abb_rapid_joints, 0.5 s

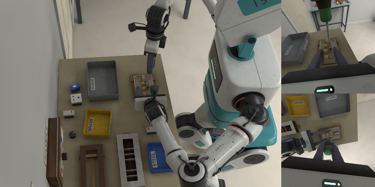R joints 139 17 -113 95 -44 83 79, 390 -48 195, 0 0 -100, -25 -97 0, 29. L joints 87 45 -104 118 -75 20 -28, 403 -49 29, 9 -85 -51, -99 -11 0, 50. Torso joints 206. Base. Camera 510 872 1243, -6 -59 -80, -100 2 5
T_ROB_R: MoveAbsJ [139.4,17.0,-113.2,95.1,-43.7,83.5,79.4], vmax, fine, tool0;
T_ROB_R: g_MoveTo 28.8;
T_ROB_L: MoveAbsJ [86.6,45.2,-103.6,118.1,-75.1,20.0,-28.4], vmax, fine, tool0;
T_ROB_L: g_MoveTo 50.3;
Set_torso [205.6];
Set_base [0.0,0.0,0.0];

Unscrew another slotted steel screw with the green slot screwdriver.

T_ROB_R: MoveAbsJ [139.2,17.0,-113.8,95.4,-43.8,82.5,79.8], vmax, fine, tool0;
T_ROB_R: g_MoveTo 0.4;
T_ROB_L: MoveAbsJ [86.9,44.6,-104.4,117.6,-75.7,20.7,-27.8], vmax, fine, tool0;
Set_torso [204.1];
Set_base [-0.1,0.0,0.0];
